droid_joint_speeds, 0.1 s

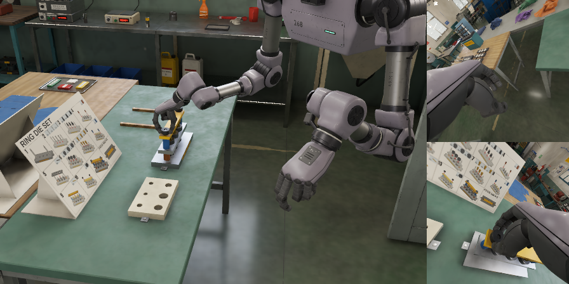R joints -16 12 106 -22 -72 66, 360 -417 153, 1 -1 -100, 54 -84 1, 24, tips 10 28 124, 22 65 125, 5 69 126, -11 40 60, -27 37 55. L joints -1 13 129 10 -91 8, 440 311 314, 0 0 -100, -100 0 0, 36, tips 15 -21 124, 23 -72 125, 5 -72 126, -11 -40 66, -27 -37 59. Torso joints 673. Base. Camera 1027 811 869, -51 -71 -48, -81 58 2

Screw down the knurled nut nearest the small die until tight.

[0.42, -0.22, -0.36, -0.36, -0.83, 0.99, 0.91, 0.012, 0.004, -0.002, 0.000, 0.000, 0.000, 0.000, 0.000, 0.000, 0.000, 0.005, -0.016, 0.000, 0.000, 0.000, -0.01, 0.00, 0.00, 0.00, 0.00, 0.00, 0.62, 0.000, 0.000, 0.000, 0.000, 0.000, 0.000, 0.000, 0.000, 0.000, 0.000, 0.000, 0.000, 0.000, 0.000, 0.000, 0.000, 0.000, 0.000, 0.00]
